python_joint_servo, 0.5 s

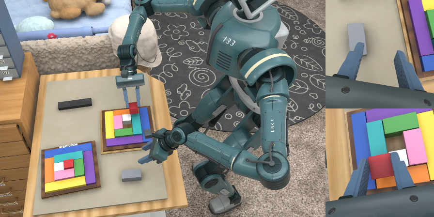R joints 68 45 -83 107 -92 51 -25, 445 -52 103, 9 61 -79, 99 -16 0, 34. L joints 69 66 -89 123 -133 46 40, 473 196 105, 56 -32 -76, -51 -86 0, 48. Torso joints 341. Base. Camera 638 885 1163, -21 -62 -75, -95 32 0
right.servo_j([1.188, 0.783, -1.444, 1.872, -1.607, 0.894, -0.432])
right.gripper.move(0.034)
left.servo_j([1.212, 1.148, -1.562, 2.141, -2.316, 0.795, 0.706])
left.gripper.move(0.048)
torso.move(0.341)
base.move(0.000, 0.000, 0.000)

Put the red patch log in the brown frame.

right.servo_j([1.189, 0.598, -1.448, 1.672, -1.636, 0.880, -0.427])
right.gripper.move(0.000)
left.servo_j([1.214, 1.149, -1.563, 2.139, -2.307, 0.789, 0.692])
